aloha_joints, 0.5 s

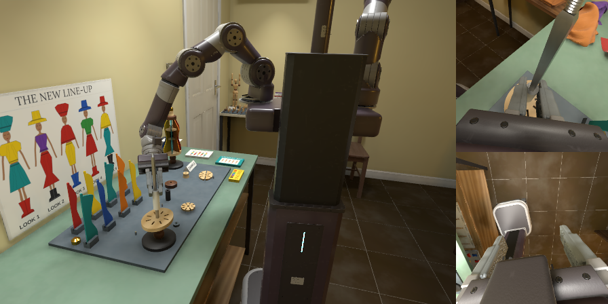R joints 21 8 24 128 0 19 -21, 303 -279 350, 0 0 -100, 0 -100 0, 94. L joints 115 45 63 47 106 -53 149, -268 486 200, -72 -28 -64, -37 93 0, 20. Torso joints 882. Base. Camera -1003 197 621, 93 8 -35, 10 -99 2
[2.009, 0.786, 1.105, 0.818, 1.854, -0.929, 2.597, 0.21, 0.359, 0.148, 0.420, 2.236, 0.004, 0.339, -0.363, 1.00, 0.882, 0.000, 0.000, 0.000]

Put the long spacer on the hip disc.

[2.010, 0.936, 1.070, 0.727, 1.834, -0.919, 2.626, 0.38, 0.358, 0.147, 0.421, 2.237, 0.001, 0.338, -0.360, 1.00, 0.882, 0.000, 0.000, 0.000]
